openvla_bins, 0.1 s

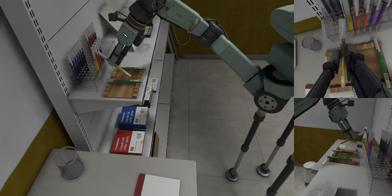R -115 -134 732, -52 64 57, 31 -48 82, 10. Base. Camera 728, -7 -73 -68

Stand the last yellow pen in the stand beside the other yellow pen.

124 122 127 141 127 143 15 128 128 128
